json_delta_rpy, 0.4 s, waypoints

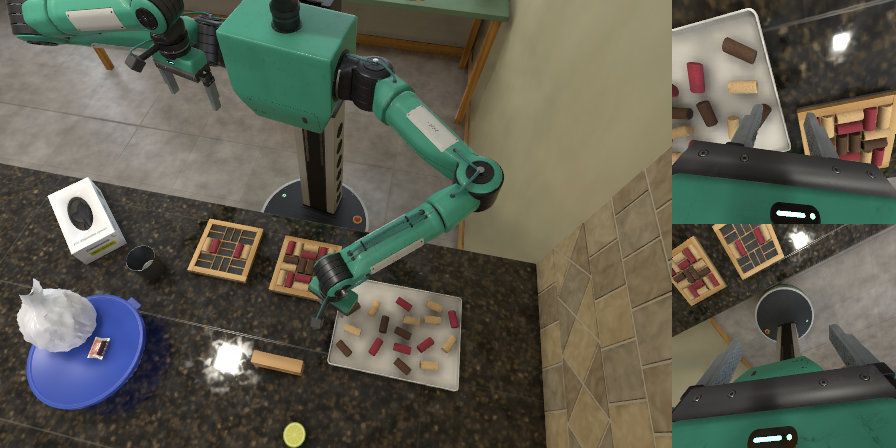R 355 -99 435, 0 0 -100, -10 -99 0, 110. L 605 343 93, 2 -1 -100, -23 -97 0, 53. Base. Camera 886 453 1049, -47 -17 -87, -36 93 0

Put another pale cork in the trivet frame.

{"right": {"position": {"x": 0.1, "y": 0.4, "z": -0.1}}, "left": {"position": {"x": 16.5, "y": 63.5, "z": -27.2}, "rotation": {"roll": 0.1, "pitch": -0.1, "yaw": 11.9}}, "base": {"forward": 0.2, "left": 0.2, "turn_left": 0.0}}
